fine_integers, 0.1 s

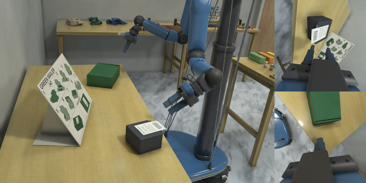R 505 -142 159, 37 25 -90, 93 -2 37, 0. L 193 634 152, 76 22 -62, 52 37 77, 40. Base. Camera 245 1654 671, 8 -91 -41, -99 -11 6
50470,-14202,15888,20675,21375,6840,0,19280,63436,15248,12163,20556,8538,3968,0,0,0

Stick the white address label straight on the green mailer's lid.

50488,-14172,15874,20674,21374,6833,0,18584,62781,12732,12184,20617,8538,3968,19,16,0
